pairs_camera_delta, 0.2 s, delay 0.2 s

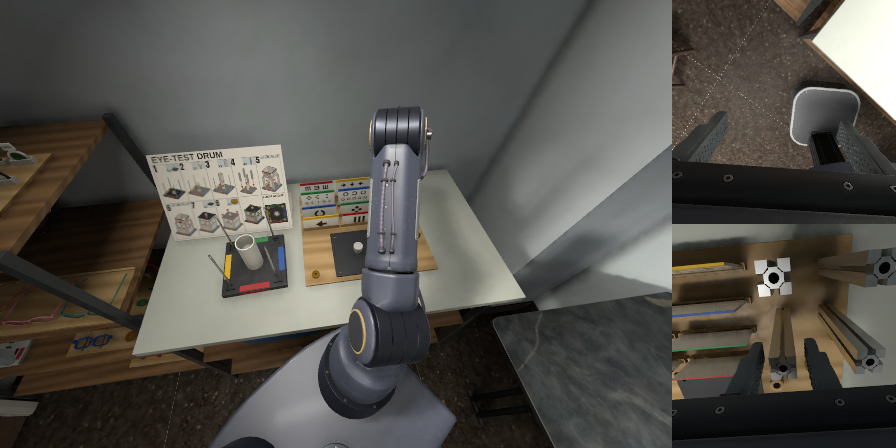R 191 -152 898, 0 62 79, 99 -11 9, 40. L -548 234 359, 0 62 79, 74 -53 41, 110. Base. Head -42 52. Camera 1601, 0 -61 -79

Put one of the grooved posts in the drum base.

R: position x=+0 y=+3 z=+4 grip=-28 | L: position x=+0 y=+0 z=+0 rotation rx=+0.1 ry=+0.0 rz=+0.0 | base forward=+0 left=+0 turn_left=+0.0
